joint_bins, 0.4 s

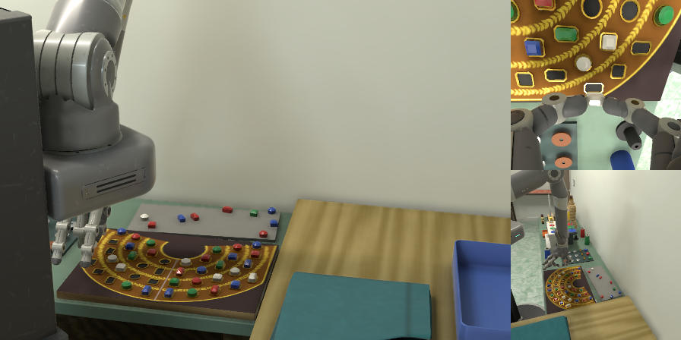R joints -39 58 16 120 -58 18 -120, 275 318 65, -8 -6 -99, -80 -59 10, 17, tips 0 -23 158, 30 117 162, 0 18 160, -30 118 162. Torso joints 900. Base. Camera -590 -1088 892, 64 67 -37, 73 -68 2

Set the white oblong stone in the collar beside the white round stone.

125 128 127 129 128 127 131 24 128 128 128 128 128 128 128 128 128 128 128 128 128 128 128 128
